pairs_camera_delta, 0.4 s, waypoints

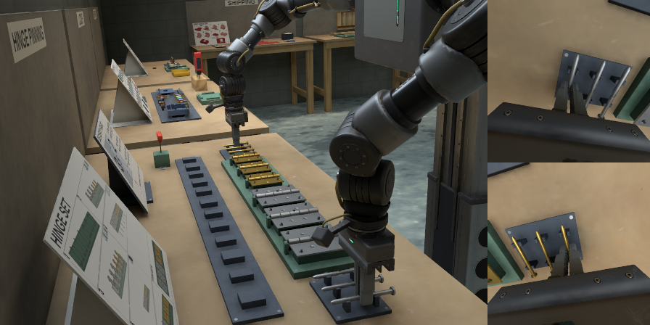R -26 -67 1794, 6 95 31, -23 -29 93, 5. L 204 225 856, 6 95 31, -23 -29 93, 7. Base. Camera 514, -6 -95 -31

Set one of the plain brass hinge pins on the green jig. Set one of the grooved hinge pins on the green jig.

R: position x=+11 y=-25 z=-27 rotation rx=-0.1 ry=+0.0 rz=+0.1 grip=-5 | L: position x=+5 y=-39 z=+14 grip=-7 | base forward=+0 left=+0 turn_left=+0.0
